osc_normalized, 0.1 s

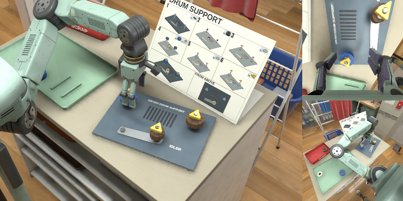R 541 -214 109, 0 0 -100, -96 -28 0, 87. Base. Camera -75 -801 980, 52 44 -73, 65 -76 0

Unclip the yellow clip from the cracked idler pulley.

[-0.038, -0.127, -0.001, 0.000, 0.000, 0.000, -0.45, 0.000, 0.000, 0.000]
